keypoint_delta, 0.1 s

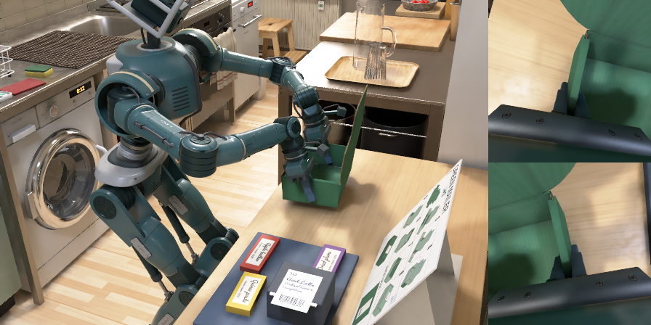R 169 831 1344, 35 93 -13, -33 -1 -95, 9. L 244 832 1561, 35 93 -13, -33 -1 -95, 9. Base. Camera 1682, -1 47 88, 100 2 0

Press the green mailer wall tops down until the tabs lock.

R500500501497500493503500509 L498499498503500508498500491 B505470521
